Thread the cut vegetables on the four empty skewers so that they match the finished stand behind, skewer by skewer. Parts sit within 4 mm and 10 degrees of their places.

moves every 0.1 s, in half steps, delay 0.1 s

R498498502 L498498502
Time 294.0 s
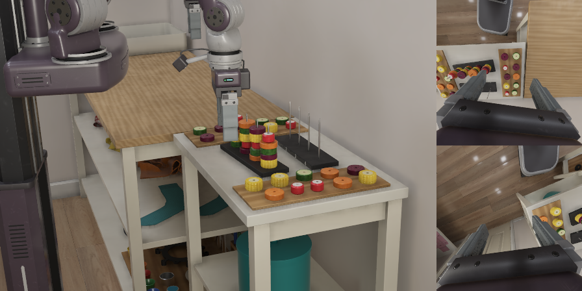C519 R499601567499600501490499600094e467485584 L479579723499600500490500600094e437467710

B501497506
B502489521
B504480539
L499498494 B506472553
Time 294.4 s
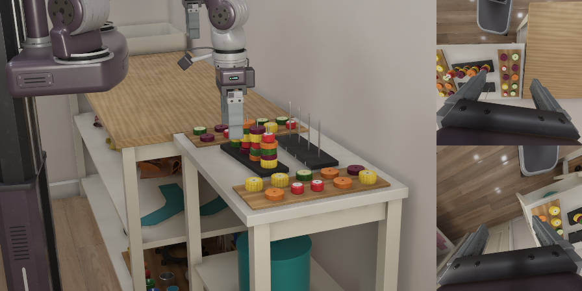C519 R503601569499600500486500599094e469485584 L476579724499600500487500599094e436467710

B507470558
B506472554
B505479541
B502489521
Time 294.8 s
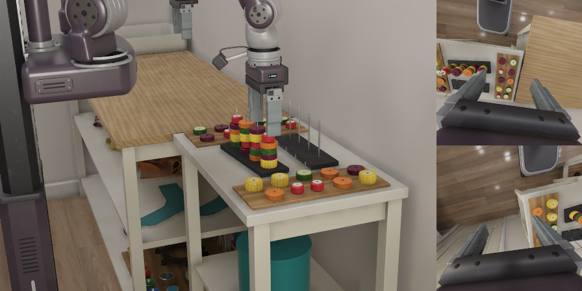C519 R520602573499600501471499596094e483485585 L470579722499600500471500596094e431467703

hold
hold
hold
hold
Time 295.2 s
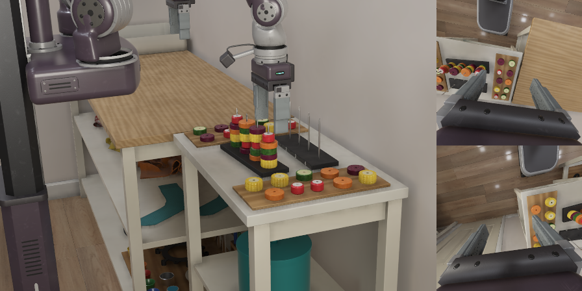C519 R521601575499600500469500595094e486485585 L468579723499600500469500595094e430467702

hold
hold
hold
hold
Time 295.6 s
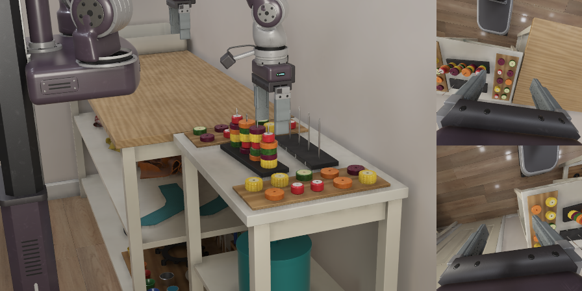C519 R522602574499600500469499595094e486485585 L468579722499600500469500595094e430467702

hold
hold
R498508506494486504500 L500512500506514507500
R498518512488470508497 L502528501511530515497
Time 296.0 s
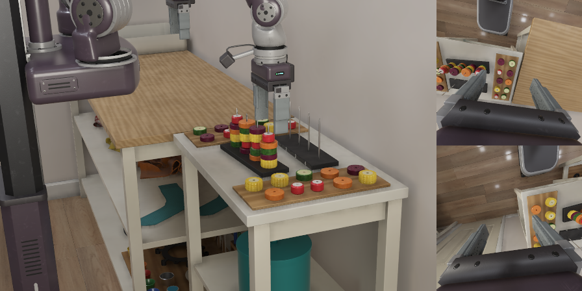C519 R522601575499600500469500595094e486485585 L468579723499600500470500595094e430467702

R499530521480452514500 L504546501519548524500
R498538527473436515497 L507558503524564528497
R499546532468422516500 L509570504527578531500
R500550534467414513497 L512576502529586532497
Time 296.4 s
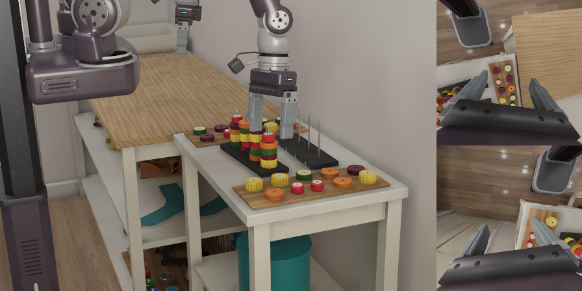C519 R521608579492598482435508575088e492490591 L470589723485597517509484598088e442473702

R502550535468410511500 L515580501529592532500
R506550536471406510497 L517580500526596529497
R507550539473406509500 L520578499522598526500
R507550543476404506497 L522578498519598524497
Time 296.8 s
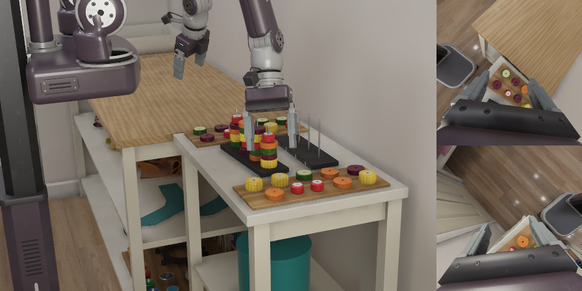C519 R523619586503591459402511517082e497500605 L473606723485587546571477566082e460487695

R507550543480404503500 L525580496515600523500
R508552546484402503497 L526582495511602521497
R510552548486402503500 L525582490506602517500
R509552550490402505497 L526580488503600516497
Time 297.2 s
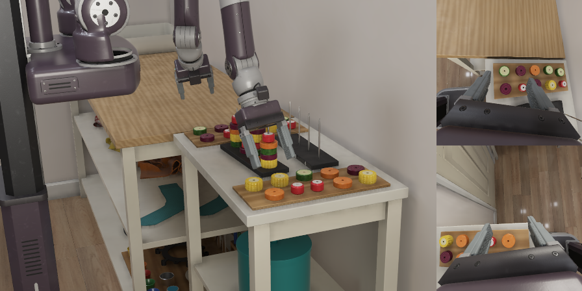C519 R525631595530586458414506450076e494512615 L479623723509581558599489501076e468505689

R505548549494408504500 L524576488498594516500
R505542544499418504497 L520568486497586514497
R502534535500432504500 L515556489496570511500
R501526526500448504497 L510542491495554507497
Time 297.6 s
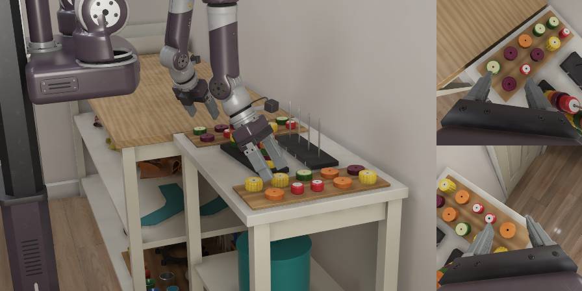C519 R527641605547586479459500409070e490521615 L484639720533584543581499441070e469520694

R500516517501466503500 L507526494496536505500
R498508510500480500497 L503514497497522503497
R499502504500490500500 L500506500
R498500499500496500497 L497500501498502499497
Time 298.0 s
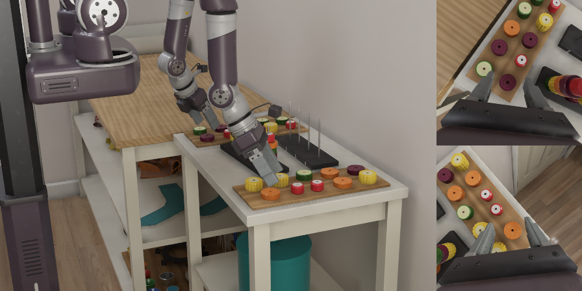C519 R527644609549586490481499402064e490525613 L485644718538587532564500424064e469525700

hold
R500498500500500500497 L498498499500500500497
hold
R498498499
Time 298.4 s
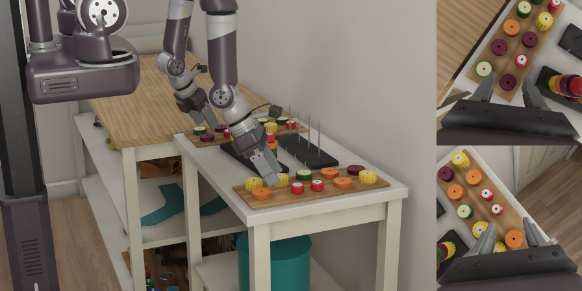C519 R527644609549587490482499402058e490525612 L485644718538587532564500423058e469525701

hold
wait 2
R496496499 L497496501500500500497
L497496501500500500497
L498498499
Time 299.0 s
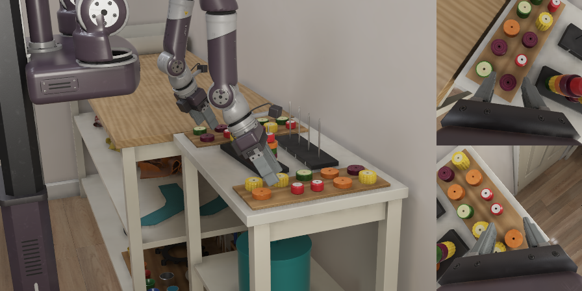C519 R527644608549587490482499402058e490525612 L485644719538587532564500423055e469525701

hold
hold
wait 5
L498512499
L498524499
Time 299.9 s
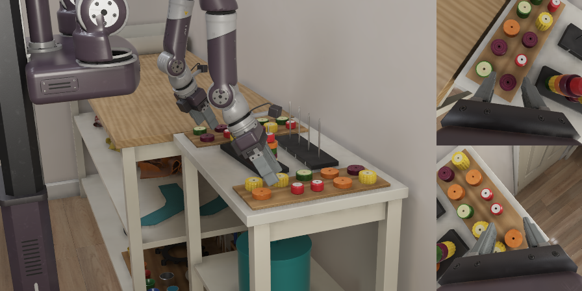C519 R527644608549587490482499402058e490525612 L485644718538587532564500423055e469525701

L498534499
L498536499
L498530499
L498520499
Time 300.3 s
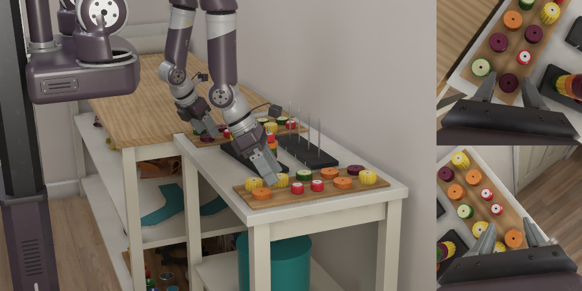C519 R527644608549587490482499402058e490525612 L485652718538587532564500423055e470532701

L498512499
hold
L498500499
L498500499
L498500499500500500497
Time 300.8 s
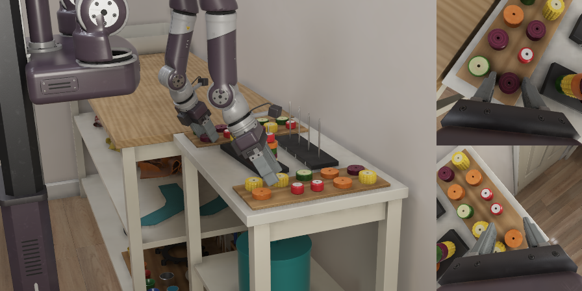C519 R527644608549587490482499402058e490525612 L485654718538587532564500423055e470535701

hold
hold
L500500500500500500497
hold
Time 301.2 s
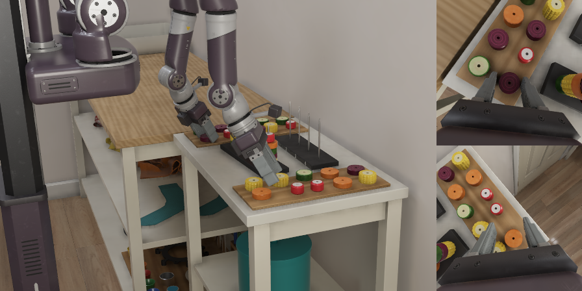C519 R527644608549587490482499402058e490525612 L485654718538587532564500423049e470535701

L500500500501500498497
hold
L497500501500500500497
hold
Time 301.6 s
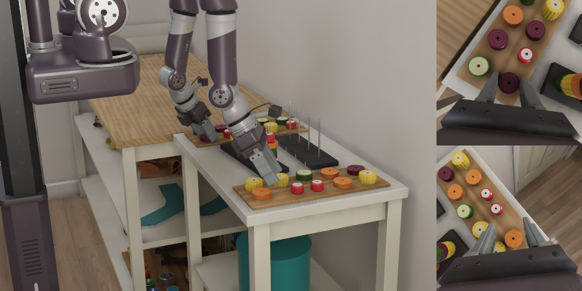C519 R527644608549587490482499402058e490525612 L485654718538586533564500423043e470535701

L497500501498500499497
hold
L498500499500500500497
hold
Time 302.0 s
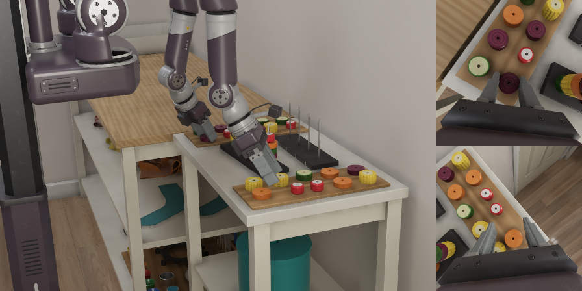C519 R527644608549587490482499402058e490525612 L485654718539587532564500423042e470535701

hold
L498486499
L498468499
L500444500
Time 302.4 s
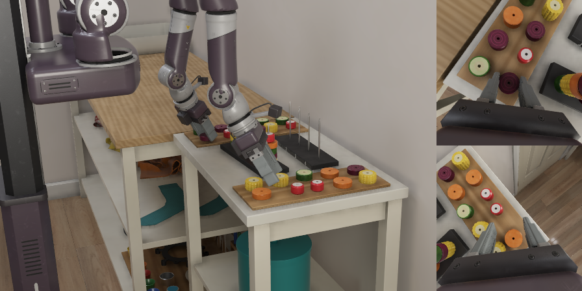C519 R527644608549587490482499402058e490525612 L485652718538587532564500423042e470534701

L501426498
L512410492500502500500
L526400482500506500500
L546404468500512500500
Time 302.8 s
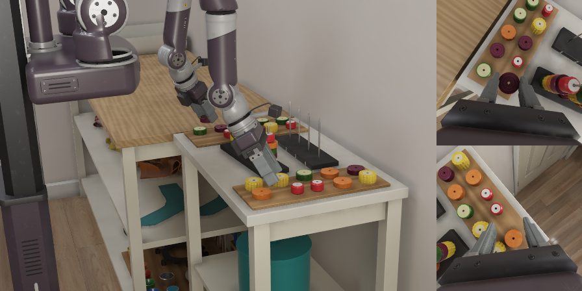C519 R527644608549587490482499402058e490525612 L487637717539587531563500423042e468520700

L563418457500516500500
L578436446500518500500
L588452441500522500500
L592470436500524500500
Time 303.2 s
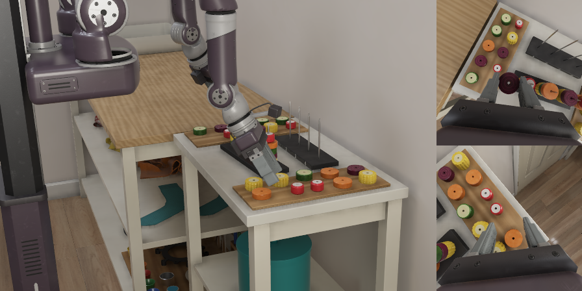C519 R527644608549587490482499402058e490525612 L501621708542587527554500416042e464504693

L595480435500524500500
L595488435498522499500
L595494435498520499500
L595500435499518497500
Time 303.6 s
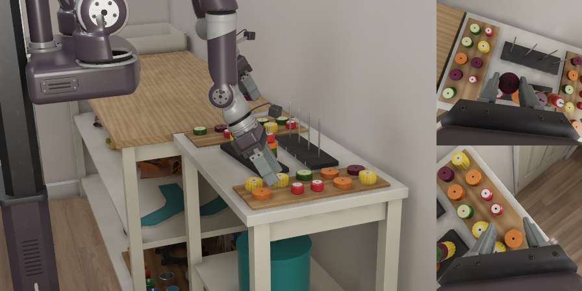C519 R527644608549587490482499402058e490525612 L520618695545587520540500408042e468502686

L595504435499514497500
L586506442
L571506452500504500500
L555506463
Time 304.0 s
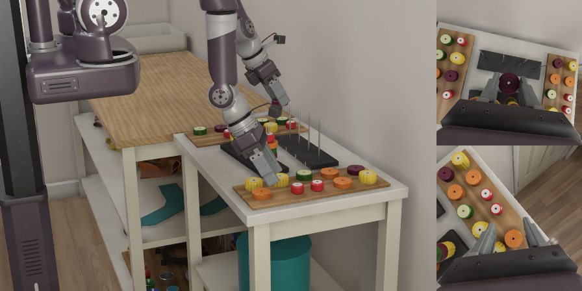C519 R527644608549587490482499402058e490525612 L539619682547587516533500406042e476508679

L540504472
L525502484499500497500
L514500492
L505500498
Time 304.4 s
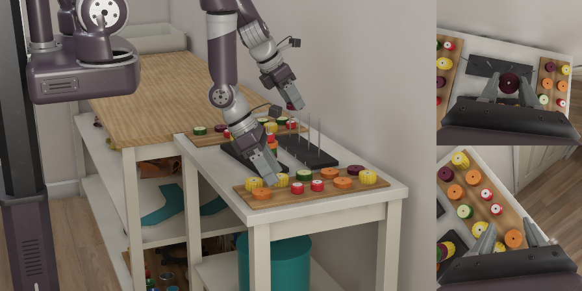C519 R527644608549587490482499402058e490525612 L547620677547587516532500405042e480513675

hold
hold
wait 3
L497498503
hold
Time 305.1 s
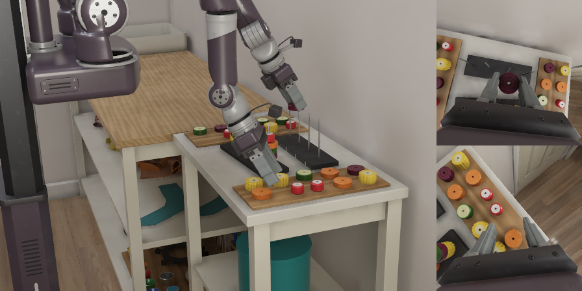C519 R527644608549587490482499402058e490525612 L547621677547587516532500405042e480513675

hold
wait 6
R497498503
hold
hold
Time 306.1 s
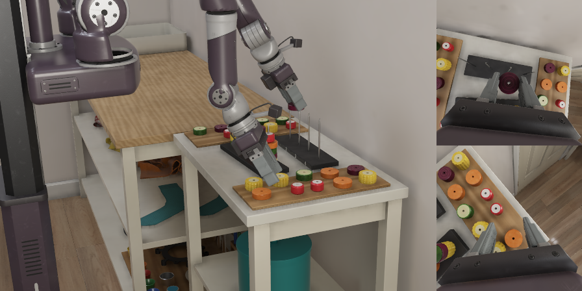C519 R527644609549587490482499402058e490525612 L547621677547587516532500405042e481513675

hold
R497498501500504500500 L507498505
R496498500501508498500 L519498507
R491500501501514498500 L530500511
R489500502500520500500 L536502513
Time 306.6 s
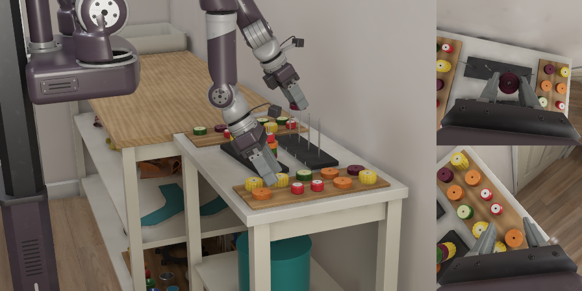C519 R526644608549586489479500402058e490525613 L549621677547587516532500405042e481514676

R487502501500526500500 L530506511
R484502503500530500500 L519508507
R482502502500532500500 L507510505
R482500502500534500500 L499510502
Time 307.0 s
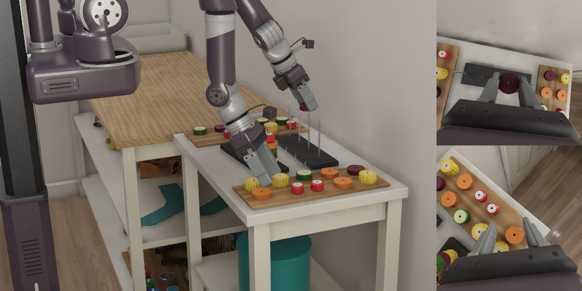C519 R524645609547586481462500407058e490526618 L556622679547587516532500405042e483519677

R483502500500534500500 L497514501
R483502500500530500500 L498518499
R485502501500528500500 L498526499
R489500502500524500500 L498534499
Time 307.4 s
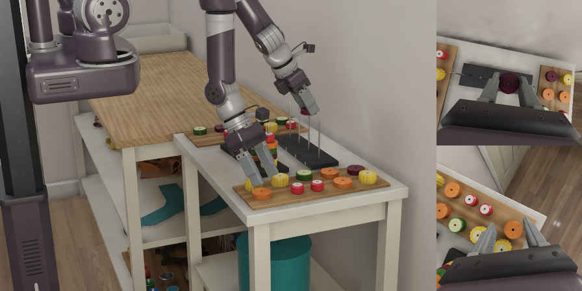C519 R521645609541586471442500419058e490526623 L556626680547587516532500405042e484522677

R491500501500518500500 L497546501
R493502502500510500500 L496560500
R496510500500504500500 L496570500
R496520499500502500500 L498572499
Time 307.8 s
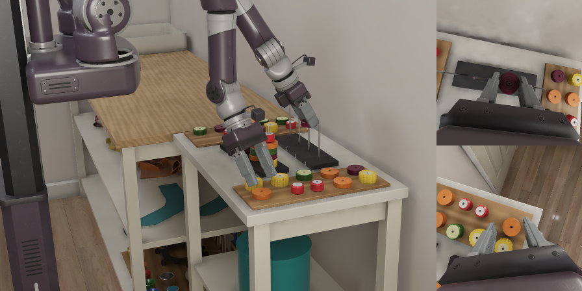C519 R519646609537586466432500427058e491527626 L556635680547587516532500405042e486531677

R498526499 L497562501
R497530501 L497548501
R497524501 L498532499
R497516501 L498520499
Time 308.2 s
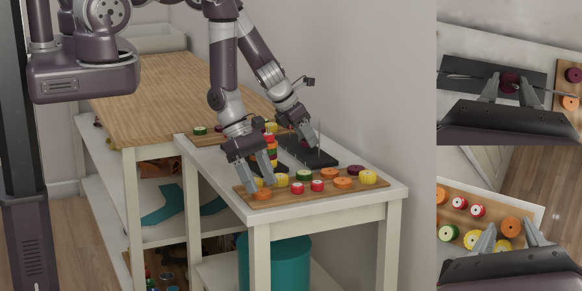C519 R519651609536586465431500428058e492532626 L556649680547587516532500405042e486544677

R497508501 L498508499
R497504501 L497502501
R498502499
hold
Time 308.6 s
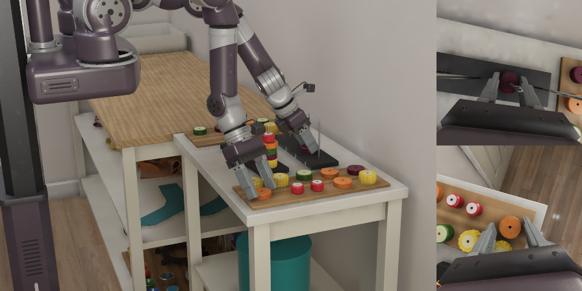C519 R519654609536586465431500428058e492535627 L556652679547587516532500405042e486547677

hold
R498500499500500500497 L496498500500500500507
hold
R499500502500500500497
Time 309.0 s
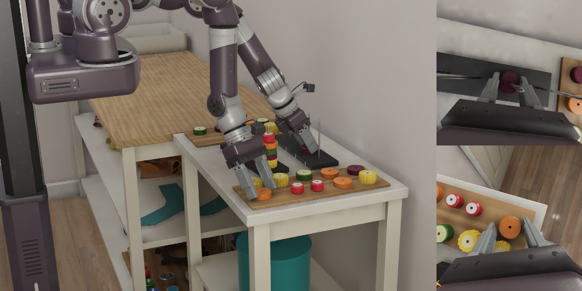C519 R519654609536586465431500428055e492535627 L556652680547587516532500405049e486547677

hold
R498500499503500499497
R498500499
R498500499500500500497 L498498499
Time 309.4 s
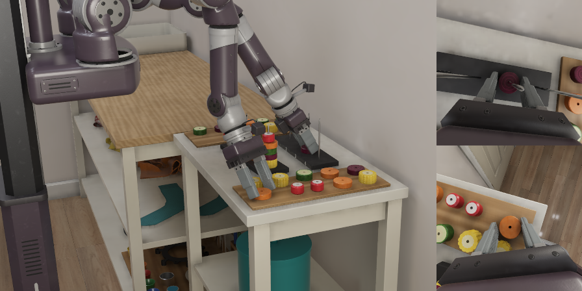C519 R519654609536587465431500428049e492535627 L556652680547587516532500405049e486547677

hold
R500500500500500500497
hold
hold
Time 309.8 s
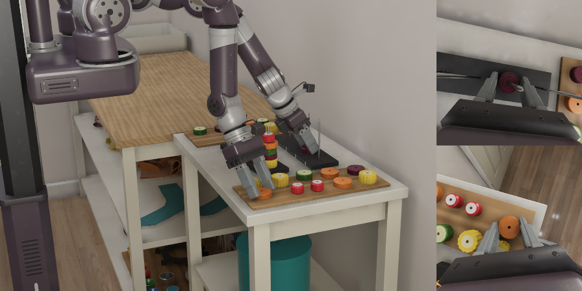C519 R519654609536587465431500428045e492535626 L556652679547587516532500405049e486547677

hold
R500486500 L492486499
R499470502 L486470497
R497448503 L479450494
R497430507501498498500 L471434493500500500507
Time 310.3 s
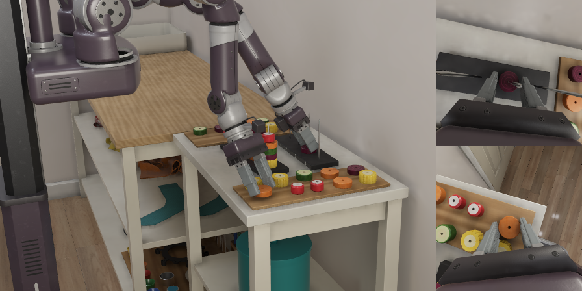C519 R520652609536587465431500428045e492532626 L556649679547587516532500405049e486544677

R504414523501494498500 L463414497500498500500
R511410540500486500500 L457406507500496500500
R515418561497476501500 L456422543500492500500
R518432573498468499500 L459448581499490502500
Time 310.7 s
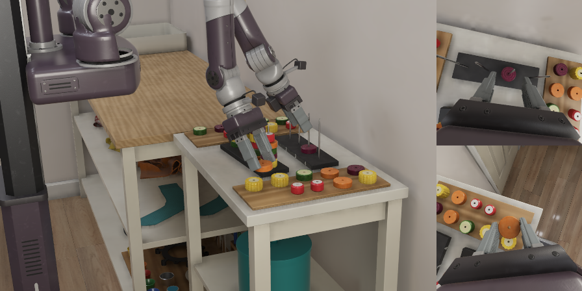C519 R521636613538587468434501425045e488517627 L549633678548586516533499406056e483525676

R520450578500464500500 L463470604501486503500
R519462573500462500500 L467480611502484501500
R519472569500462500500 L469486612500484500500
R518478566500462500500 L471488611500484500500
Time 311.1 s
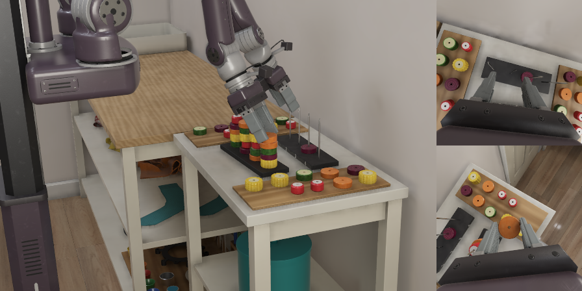C519 R525625628545587477455500411045e484507631 L542625697546586520541500409056e480516686

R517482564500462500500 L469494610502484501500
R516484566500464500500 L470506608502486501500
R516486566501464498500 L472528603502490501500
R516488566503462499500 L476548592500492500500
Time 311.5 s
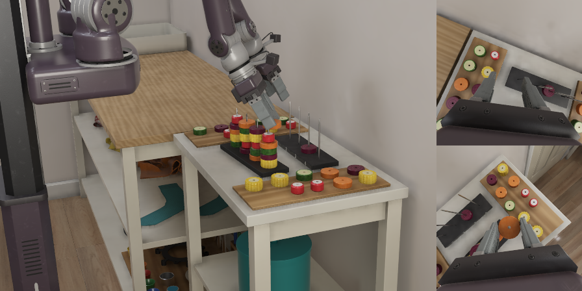C519 R529621642549587489480499402045e482505634 L537625719543587525550500414056e477514700

R518490566502462501500 L482562564500494500500
R518490571500462500500 L489566536
R520490578500462500500 L494558515
R522490585503462499500e503504510 L496544505e526534512
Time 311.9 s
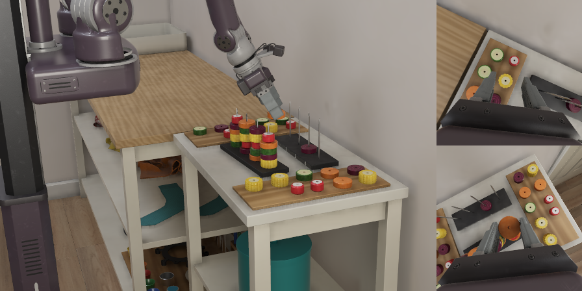C519 R533619656550587503507499400045e482505637 L534637734542587526554499416056e476526709

R524492595502468501500 L498528499
R527496600500476500500 L499518497
R525502593500486500500 L499508497
R521504581503494499500
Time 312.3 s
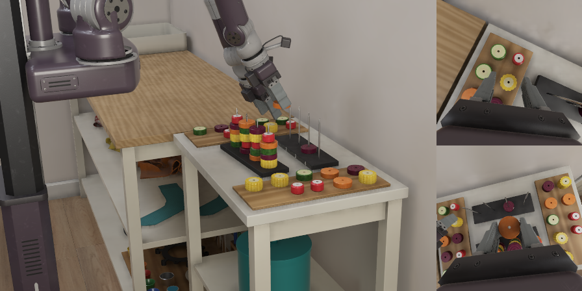C519 R538618675548587514529499404045e484507644 L533644735542587526554500416056e479531710

R514506559503498499500
R510506542
R505506526
R503504514
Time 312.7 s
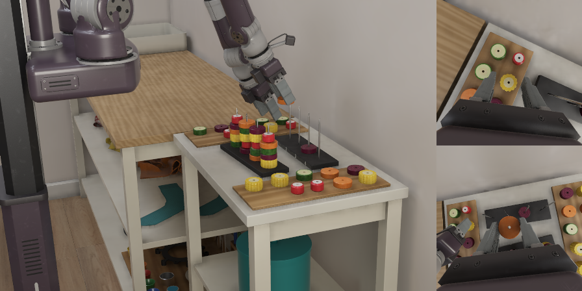C519 R542620689547587515532499405045e487512652 L534644735542587527554500416056e479532710

R500502504
R500500500
hold
hold
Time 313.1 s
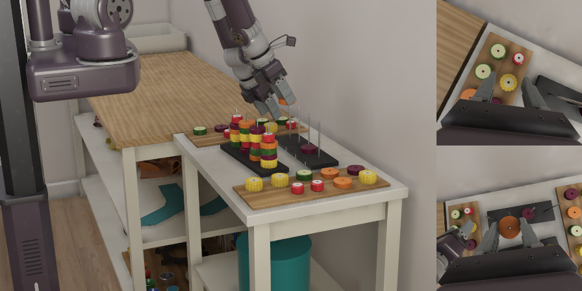C519 R542621691547587516532500405045e487514653 L534644735542587527554500416056e479532710

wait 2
R498498495 L499498497
L498498495
R498498495 L498498495
hold
